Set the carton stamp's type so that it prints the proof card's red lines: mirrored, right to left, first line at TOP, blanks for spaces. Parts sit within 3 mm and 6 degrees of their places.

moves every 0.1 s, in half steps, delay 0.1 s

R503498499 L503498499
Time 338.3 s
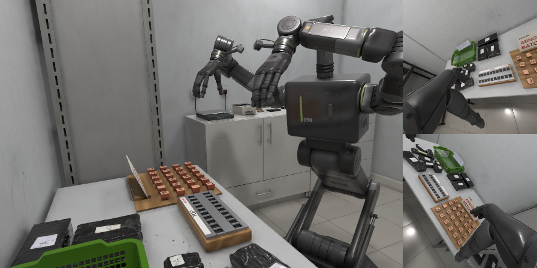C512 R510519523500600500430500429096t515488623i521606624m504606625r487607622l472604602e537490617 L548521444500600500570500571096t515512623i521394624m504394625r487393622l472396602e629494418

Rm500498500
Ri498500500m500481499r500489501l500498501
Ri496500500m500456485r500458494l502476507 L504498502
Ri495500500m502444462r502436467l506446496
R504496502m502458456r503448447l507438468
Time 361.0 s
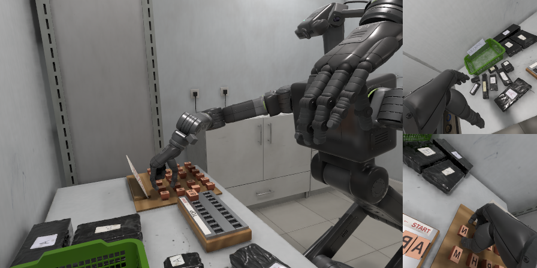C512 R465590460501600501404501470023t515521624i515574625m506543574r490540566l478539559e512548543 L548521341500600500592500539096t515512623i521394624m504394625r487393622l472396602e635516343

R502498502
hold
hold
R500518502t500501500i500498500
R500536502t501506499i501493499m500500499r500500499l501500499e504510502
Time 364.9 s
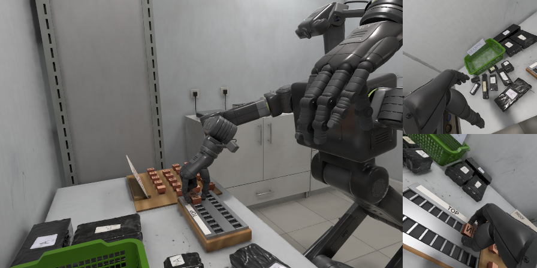C512 R492590436500600500407500462020t515522625i515569625m506544563r490541556l478541551e511550525 L548521341500600500592500539096t515512623i521394624m504394625r487393622l472396602e635516343

R501460538i500501500l501499504
R501476566500502500500m500501505r500500502l500500503e499486560
R500492592r500500502l500500503e504490586
R498498606500504500500r500500502e512494600
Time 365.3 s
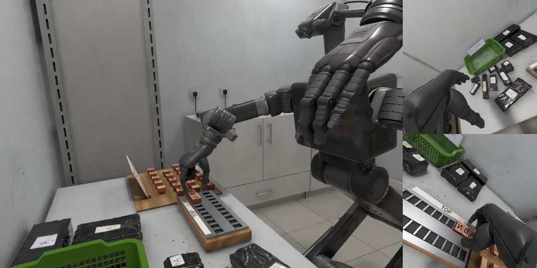C512 R492584442500600500407500463024t515520625i515574626m506543572r490541562l479539556e510547531 L548521341500600500592500539096t515512623i521394624m504394625r487393622l472396602e635516343

R500500610500504500500r500500502l500500502e520498604
R500498610500504500500r500500502e528494605
R500500608500504500500r500500502e534490605
R500498610500504498500
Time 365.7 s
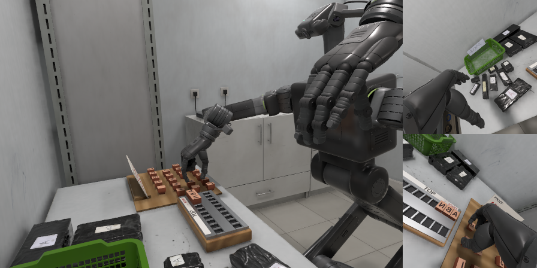C512 R491584463499600500406500465024t515520625i515574626m506544574r490540565l478539559e514546551 L548520341500600500592500539096t515512623i521394624m504394625r487393622l472396602e635516343

R500500610500504498500
R498498612500504500500
R500498610500504500500
R500498610500504500500
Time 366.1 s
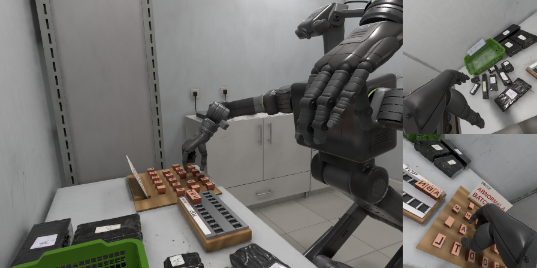C512 R491584485500600500405500468024t515520625i515574626m506544574r490540566l478539559e523543572 L548520341500600500592500539096t515512623i521394624m504394625r487393622l472396602e635516343

R500500610500504500500
R500514598500504500500
R500532578
R501536550
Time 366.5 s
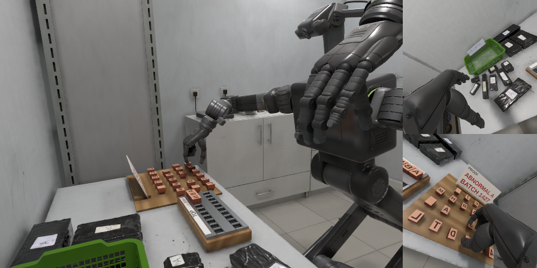C512 R490585506499600500404499471024t515520625i515574626m506544574r490540566l478539559e538538590 L548520341500600500592500539096t515512623i521394624m504394625r487393622l472396602e635516343

R499522524
R500508508
R500500500
hold
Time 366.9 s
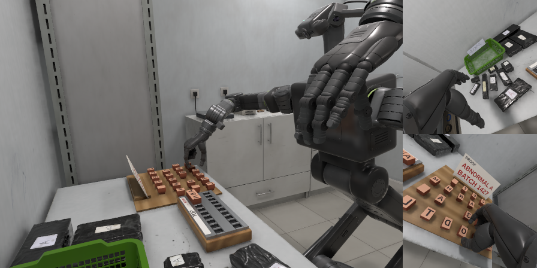C512 R490590512500600500404500471024t515520625i515574626m506544574r490540566l478539559e543536594 L548520341500600500592500539096t515512623i521394624m504394625r487393622l472396602e635516343

hold
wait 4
R502518500t500502500i500498500
R502536500t500507499i500493499m500500499r500500499l501500499
R502540500t500505500i500495500m500500501r500499500l501500501
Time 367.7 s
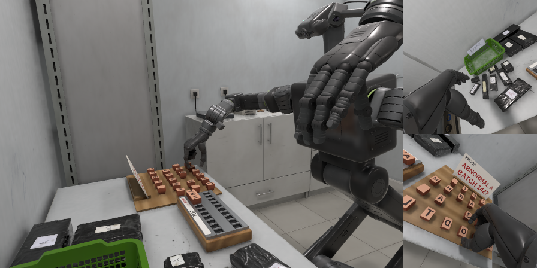C512 R490591512500600500404499471023t515520625i515574626m506544574r490540566l478539559e543536594 L548520341500600500592500539096t515512623i521394624m504394625r487393622l472396602e635516343

R502526500t500505500i500495500
R502512500t500503500i500496500m500500501r500500501
R502498500t500504500i500495500
R502470500t500499500i500499500
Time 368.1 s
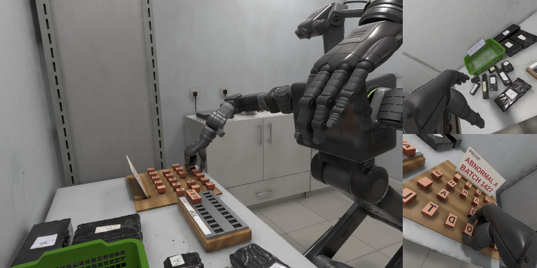C512 R490597512500600500404500471015t515526624i515568625m507543574r490540566l479539560e542538593 L548520341500600500592500539096t515512623i521394624m504394625r487393622l472396602e635516343

R502440494t500505499i500495499m500500499r500500499l500500499
R501420476t501510497i502491497m500500497r500500497l500500497e480486488
R503422452t501514496i502488496
R504442420500498500500m500500497r500500497
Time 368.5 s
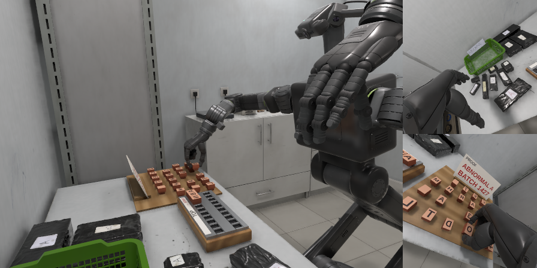C512 R490588510500600500404499471013t515527624i515566625m507544573r490540565l479539559e541536592 L548520341500600500592500539096t515512623i521394624m504394625r487393622l472396602e635516343

R506470396502496498500t501512497i501488497m500500497r500500497l501500498
R507488384m500500497r500500497l501501498
R507494382500496500500m500500497r500500497l501501498
R507498382m500500497r500500497l500500498e430520390
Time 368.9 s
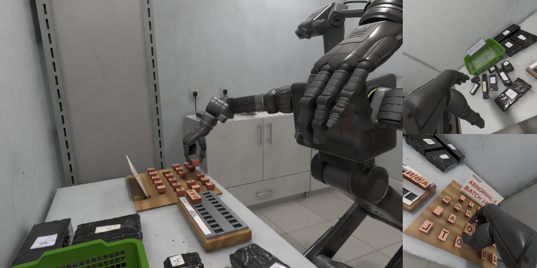C512 R491580492500600500405501469012t515528624i515566625m507544569r490540562l479540556e526540578 L548520341500600500592500539096t515512623i521394624m504394625r487393622l472396602e635516343

R509498382498496502500e440514387
R507496382500496502500m500500497r500501497l500500498e449510383
R507498382e459510381
R507498384500498500500m500500497l500501498e469508381
